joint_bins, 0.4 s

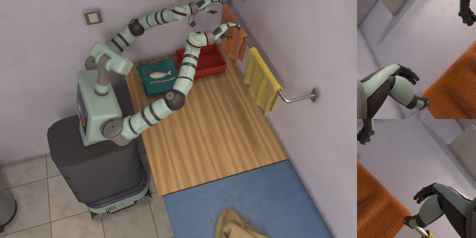R joints 134 41 -79 62 47 -69 92, 766 -65 1286, 86 -8 -50, 50 -5 86, 44, tips 13 11 104, 18 68 105, 3 68 106. L joints 120 50 -55 65 44 -53 67, 784 138 1286, 86 -8 -50, -50 5 -87, 45, tips 13 -11 104, 18 -68 105, 4 -68 105. Torso joints 119. Base. Camera 82 -1060 2265, 21 53 -82, 93 -38 0

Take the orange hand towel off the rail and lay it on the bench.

124 121 127 113 121 141 124 140 128 128 128 128 128 128 128 128 128 127 120 126 112 122 141 123 140 128 127 128 128 129 128 128 128 128 128 128 128 128
